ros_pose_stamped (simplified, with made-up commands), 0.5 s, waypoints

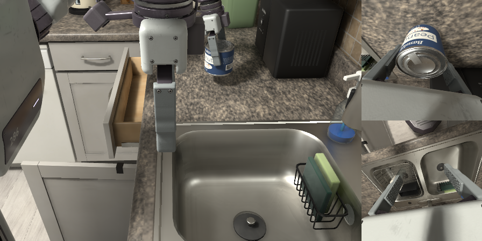R 383 -120 436, 0 0 -100, 0 100 0, 104. L 546 467 260, 24 -8 -97, 34 94 1, 89. Camera 392 -479 681, 2 82 -58, 100 -3 0
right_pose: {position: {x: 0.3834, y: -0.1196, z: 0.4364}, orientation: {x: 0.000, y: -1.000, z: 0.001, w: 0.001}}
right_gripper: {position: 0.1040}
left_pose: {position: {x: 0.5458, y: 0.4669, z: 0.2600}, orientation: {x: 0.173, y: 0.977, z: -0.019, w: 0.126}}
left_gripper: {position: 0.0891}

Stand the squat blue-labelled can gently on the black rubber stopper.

right_pose: {position: {x: 0.3831, y: -0.1195, z: 0.4364}, orientation: {x: 0.000, y: -1.000, z: 0.001, w: 0.000}}
left_pose: {position: {x: 0.5612, y: 0.2607, z: 0.2724}, orientation: {x: 0.174, y: 0.976, z: -0.022, w: 0.126}}
left_gripper: {position: 0.0795}
